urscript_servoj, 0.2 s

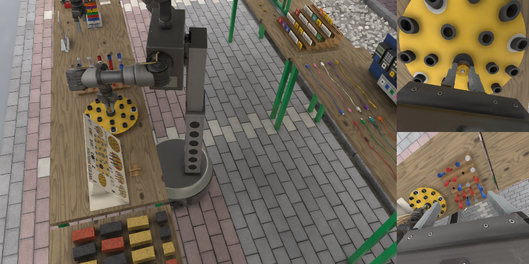R joints 130 26 -128 89 -73 35 146, 566 -283 1217, 0 0 -100, 0 -100 0, 110. L joints 86 6 -119 110 -63 -13 83, 391 75 886, 0 0 -100, -94 33 0, 27. Torso joints 834. Base. Camera -72 1506 2343, -3 -66 -75, -100 0 4
servoj([2.2609, 0.4606, -2.2355, 1.5562, -1.2684, 0.6115, 2.5524]) # right
rq_move(0) # right
servoj([1.5028, 0.1081, -2.0825, 1.9278, -1.1024, -0.2352, 1.4449]) # left
rq_move(193) # left
set_torso([0.834])
set_base([0.000, 0.000, 0.0000])

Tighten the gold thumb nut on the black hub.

servoj([2.2595, 0.4599, -2.2361, 1.5543, -1.2679, 0.6115, 2.5514]) # right
servoj([1.5307, 0.0899, -2.1274, 1.9303, -1.0552, -0.2236, 0.9592]) # left
rq_move(225) # left
set_base([0.000, 0.000, 0.0004])
